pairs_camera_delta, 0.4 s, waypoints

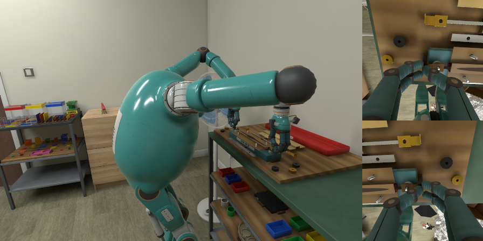R 394 118 835, 4 96 28, 25 26 -93, 0, tips 0 -7 146, 12 6 147, -12 6 145. L 304 22 1177, 4 96 28, 25 26 -93, 0, tips 0 8 145, 12 -6 146, -12 -6 146. Base. Camera 1280, -4 -96 -28

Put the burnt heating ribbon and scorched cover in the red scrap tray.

R: position x=-2 y=-24 z=-8 thumb thumb_x=+0 thumb_y=+9 thumb_z=-4 index index_x=+0 index_y=-8 index_z=-3 middle middle_x=+0 middle_y=-3 middle_z=-1 | L: position x=-2 y=-24 z=-6 rotation rx=+0.0 ry=+0.0 rz=+0.0 thumb thumb_x=+0 thumb_y=-8 thumb_z=-4 index index_x=+0 index_y=+5 index_z=-2 middle middle_x=+0 middle_y=+3 middle_z=-1 | base forward=+0 left=+0 turn_left=+0.0
